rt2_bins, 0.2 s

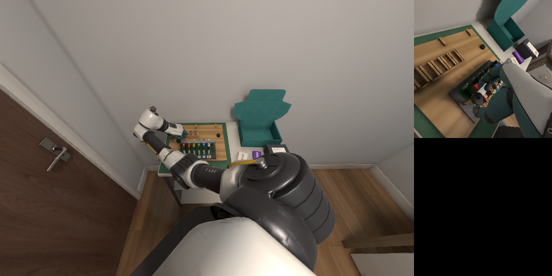R 527 -330 140, 5 1 -100, -45 -89 -3, 38, tips 14 20 124, 24 73 125, 5 74 125, -10 41 59, -22 41 54. Base. Head -47 49. Camera 46 -60 753, 44 -48 -76, -74 -68 0

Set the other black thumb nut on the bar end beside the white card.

0 125 121 136 132 103 138 149 128 128 128 128 128 128 128 128 128 128 128 130 128 128 130 128 128 128 128 128
